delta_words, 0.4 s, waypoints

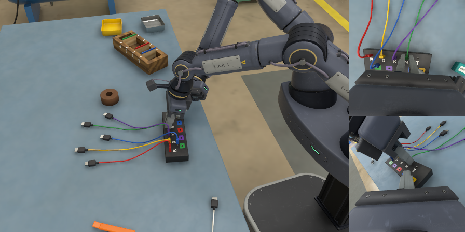R 6 793 856, -39 41 -82, -78 33 54, 0. L -31 788 813, -26 97 -2, -8 0 100, 10. Camera 1686, -1 68 73, 100 1 0

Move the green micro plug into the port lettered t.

R down 16 away 1 tipaway 2 tipright 2 L up 15 cw 1 close 10
